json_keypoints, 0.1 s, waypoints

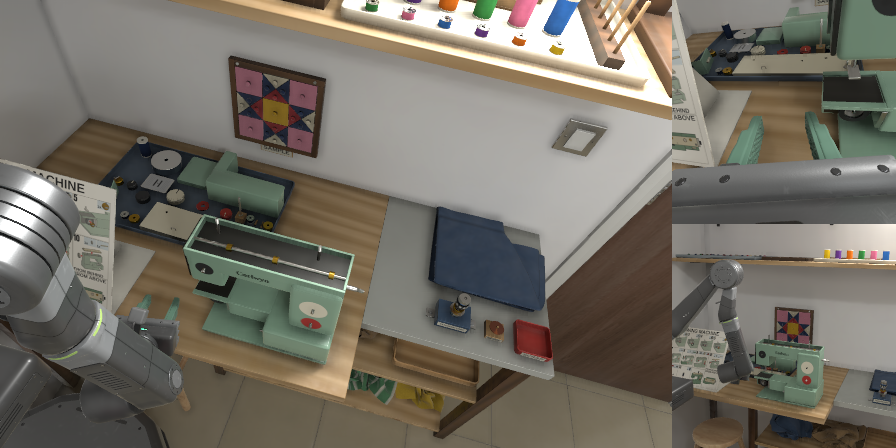R 324 -276 110, 88 22 -42, 21 -98 -7, 44. Base. Camera -12 -621 892, 64 5 -77, 22 -97 12
{"arm": {"points": [218.4, -302.7, 159.6, 317.5, -245.0, 112.0, 331.0, -307.8, 107.4]}, "base": [0.0, 0.0, 0.000]}

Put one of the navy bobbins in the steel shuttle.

{"arm": {"points": [231.4, -281.3, 185.8, 320.5, -228.5, 120.2, 336.5, -276.2, 122.8]}, "base": [-0.1, 0.0, 0.000]}
